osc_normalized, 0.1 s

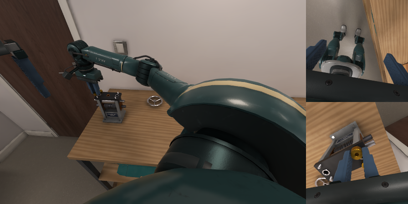R 605 -291 213, 1 0 -100, 96 28 1, 20. L 351 -32 445, 0 0 -100, 0 -100 0, 110. Base. Head -54 41. Camera 78 -68 573, 44 -61 -66, -81 -58 0

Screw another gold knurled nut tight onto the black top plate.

[0.002, -0.002, -0.012, 0.000, 0.000, 0.000, 0.85, 0.000, 0.000, 0.000, 0.000, 0.000, 0.000, -1.00, 0.000, 0.000, 0.000, 0.000, 0.000]
